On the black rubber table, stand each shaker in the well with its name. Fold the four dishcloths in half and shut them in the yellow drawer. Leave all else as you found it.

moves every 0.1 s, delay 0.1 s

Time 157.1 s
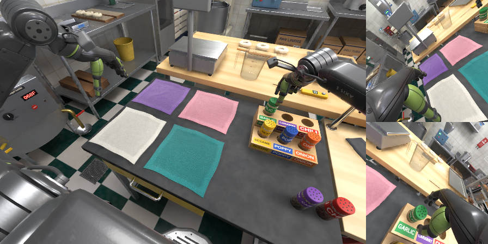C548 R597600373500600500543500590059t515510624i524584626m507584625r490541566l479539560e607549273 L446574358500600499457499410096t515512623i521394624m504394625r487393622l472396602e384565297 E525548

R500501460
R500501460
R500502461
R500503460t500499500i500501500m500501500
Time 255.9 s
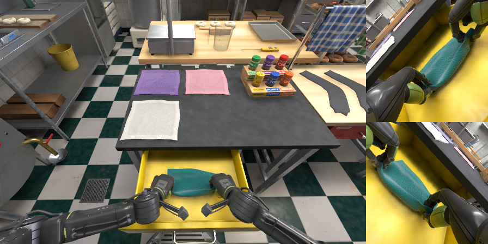C550 R534671302501600500478500598002t516543623i524562625m506558625r490544556l478542551e603617234 L487672299500600500472500404000t520452622i524438627m505455621r490457556l478458551e405619258 E500550

R500503496 L499503496
R500501499
L499501499
R500499500
hold
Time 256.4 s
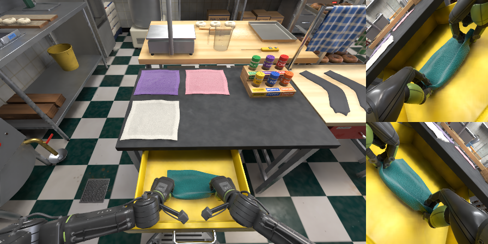C550 R534672301501600500478500598002t516543623i524562625m506558625r490544556l478542551e603617233 L487672298500600500472500404000t520452622i524438627m505455621r490457556l478458551e405619257 E500550

hold
hold
R501500501
hold
R500500501
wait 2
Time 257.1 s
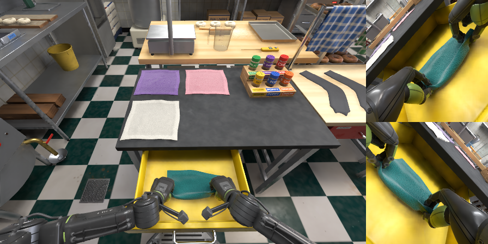C550 R534672301501600500478500598002t516543623i524562625m506558625r490544556l478542551e603617233 L487672298500600500472500404000t520452622i524438627m505455621r490457556l478458551e405619258 E500550

R500498499t500510496m499493496r500499500 Lt499476486i496524490m500505496
R500497499t499500499i499496499m500498498r500499502l500499501 L499499499t497490495i498515494m501497500r500501502l501501503
R500496498t499489502i500501500m500504500r500499505l500499504 Lt495512502i499501498m501484504r500502507l501502507
R500496498t499486502i500503500m500506500r500498506l501498505 L500499499t494515503i499502498m501485505r500502509l500502505
R500496498t499481501i500509500m500512500l500499504 L500498499t492528503i498493498m501473505r500501506
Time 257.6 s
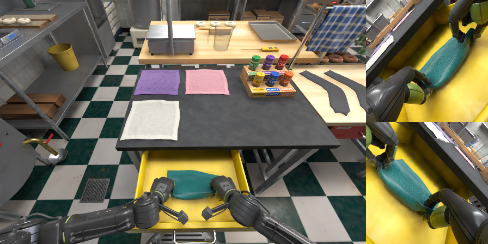C550 R534671300501600500478500598009t516537624i524562625m506560625r490542560l478541554e603617233 L487672298500600500472500404000t521453621i525436627m505452620r490459561l479460556e405619257 E500550

R500497499t499491500i500504500m500506500r500500502 L500497499t492521503i499498499m501480505r500501503l500500502
R500497499t500492500i500507500m500507500r500500502l500500502 L499496499t498515500i499490500m500486501r500500501e498498503
R500496498i500505500m500504500 L498496499t501504500i500495500m500497500r500500501
R501496498t500495500i500506500m500505500r500500502l500500502 L498497499t501504500i500493500m500497499l501500501
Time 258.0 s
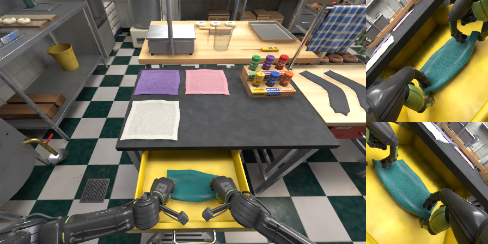C550 R535670300501600500478500598032t515523624i524570625m506570625r490541563l478540557e604617232 L487671297499600500472499404035t514479624i523431625m506427626r490460566l478460558e404618258 E500550

R501496499t500495500i500505500m500505500r500500502 L499497499t501503500i500495500m500497500
R501496499i500504500m500504500 L499496499t500504500i500495500m500496500
R501497499t500495500i500505500m500505500r500499501l501500501 L499496499t500504500i500495500m500495500
R501497498t500496500l501499501 L499496498t500504500
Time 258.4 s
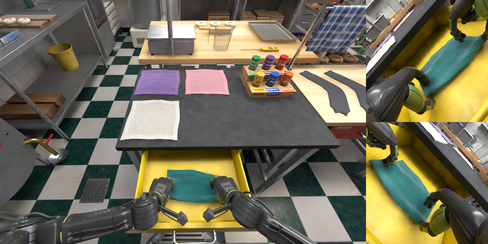C550 R535669299501600500478500598045t515517624i524577625m506577625r490541566l478540559e604616232 L486669297499600500472499404045t515483624i523423625m506423625r490460566l479460559e404618258 E500550

R501496498 L499497498
L499498499
R500499500
hold
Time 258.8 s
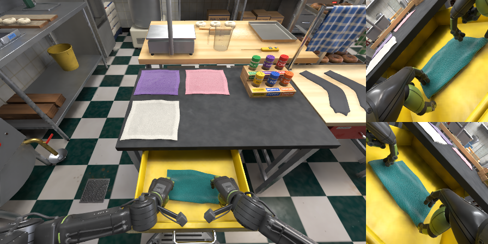C550 R535668299501600500478500598050t515515624i524579625m506579625r490540566l479539560e605616232 L486669296499600500472499404050t515486624i523421625m506421625r490460566l479460559e403618258 E500550

hold
hold
hold
L500500501
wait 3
R500494500t500499500i500501500m500501500e503498503 L500493500t500501500i500498500m500499500
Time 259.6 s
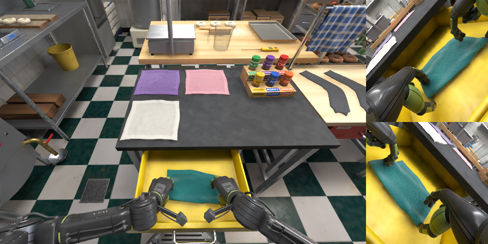C550 R535668299501600500478500598050t515515624i524579625m506579625r490540566l479539560e605616232 L486669296499600500472499404050t515486624i523421625m506421625r490460566l479460559e403618258 E500550

R500488500t500497500i500503500m500503500e504497504 L500487500t500503500i500496500m500497500
R500483500e504497504 L500482500i500497500
R501480500t500495500i500504500m500504500e504498504 L500479500t500504500i500496500m500496500
R501477501 L499476501501500499500m500497500
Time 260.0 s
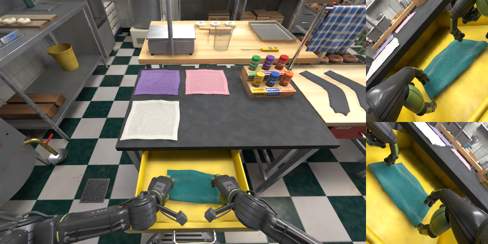C550 R536662299500600500478500598055t515512624i524582625m506582625r490540566l479539560e606615234 L486663296500600500472500404055t515488624i523418625m506418625r490460566l479460559e403617259 E500550

R501476503t500495500i500505500m500505500 L499475502500499499500t500505500i500495500m500495500
R501476508500501500500 L499475507500497500500
R501477512500502500500t500495500i500505500m500505500 L499476512500496500500t501505500i500495500m500495500
R501477514500503500500i500504500m500504500 L499477514500496500500t501504500m500496500
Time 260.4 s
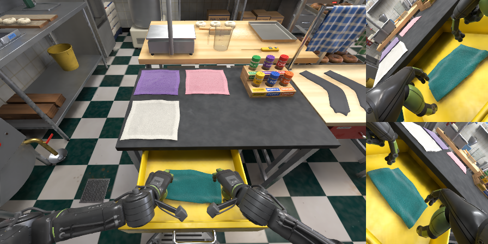C550 R536652301501600500479500598065t515507624i524587625m506587625r490540566l479539560e606615238 L486652299500600500475500403065t514493624i524413625m506413625r490460566l479460559e404617262 E500550

R501477515500503500500t500495500i500505500m500505500 L498478515500495500500t500505500i500495500m500495500e506498516
R501478515500502500500t500496500m500504500 L498478515500495500500t500504500m500496500
R501479514500502500500t500495500i500504500m500505500 L498479514500496500500t500505500i500496500m500496500
R501482512500502500500m500503500 L498481512500497500500
